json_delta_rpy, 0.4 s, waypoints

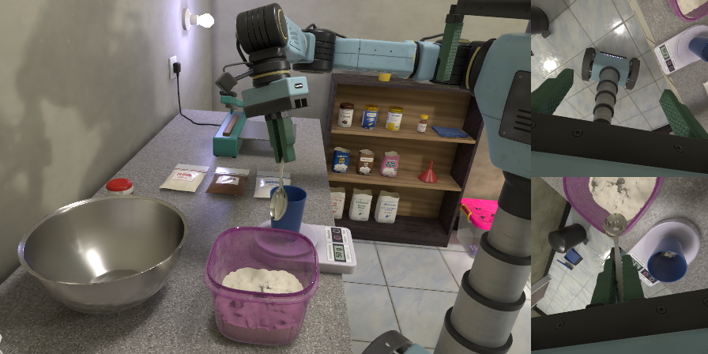R 535 -243 1158, 1 37 -93, 8 -93 -37, 9. L 422 3 1321, 0 0 -100, 0 -100 0, 110. Camera 968 198 1405, -60 -68 -43, -76 64 5

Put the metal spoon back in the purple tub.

{"right": {"position": {"x": 29.1, "y": 34.0, "z": -10.3}, "rotation": {"roll": -13.0, "pitch": -12.6, "yaw": 18.9}, "grip": 0.00}}
